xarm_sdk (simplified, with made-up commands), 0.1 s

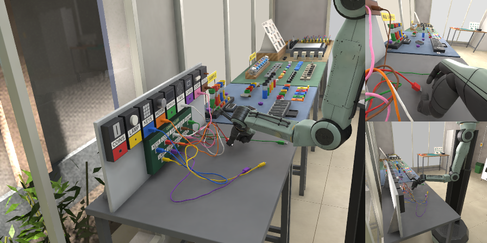R 214 -522 876, 23 -43 -87, -87 -48 0, 16, tips 22 32 129, 23 81 130, 8 53 89, -14 49 80. Base. Camera 825 767 1550, -26 -89 -36, -95 31 -8
arm.set_servo_cartesian([214.0, -521.9, 875.5, 179.7, -29.2, -60.9])
arm.set_gripper_position(118)
arm.move_thumb(22.1, 31.7, 128.5)
arm.move_index(22.9, 81.0, 130.3)
arm.move_middle(8.0, 52.6, 89.2)
arm.move_ring(-13.6, 48.8, 79.5)
base.move(0.0, 0.0, 0.0)

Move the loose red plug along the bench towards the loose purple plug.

arm.set_servo_cartesian([218.5, -536.7, 868.7, 179.9, -30.0, -57.5])
arm.set_gripper_position(119)
arm.move_thumb(22.0, 31.6, 128.5)
arm.move_index(22.6, 80.9, 130.2)
arm.move_middle(8.1, 52.8, 89.0)
arm.move_ring(-13.6, 48.7, 79.3)
